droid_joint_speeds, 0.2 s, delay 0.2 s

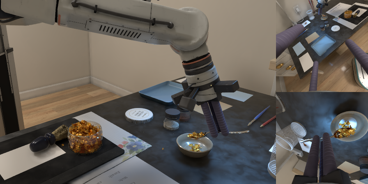R joints 66 63 102 76 51 68 -100, 729 -525 78, 38 -9 -92, -91 -18 -37, 12. L joints 135 51 28 118 30 -30 75, 567 78 308, 21 -87 -43, -97 -22 -3, 116. Torso joints 752. Camera 536 -1059 376, 0 93 -36, 100 1 2

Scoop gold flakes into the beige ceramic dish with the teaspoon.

[-0.19, 0.20, -0.06, 0.51, -1.06, -0.34, 1.03, 0.92, 0.00, 0.00, 0.00, 0.00, 0.00, 0.00, 0.00, 0.00, 0.000]
